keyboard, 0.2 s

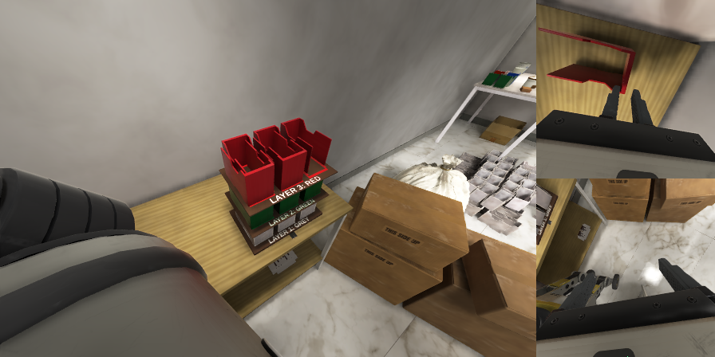R 425 236 -127, 11 92 37, 96 0 -29, 110. L -650 489 248, 0 100 0, -52 0 86, 21. Base. Head 38 43. Camera 641, 0 68 73, 100 0 0

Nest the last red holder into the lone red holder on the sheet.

L> f2
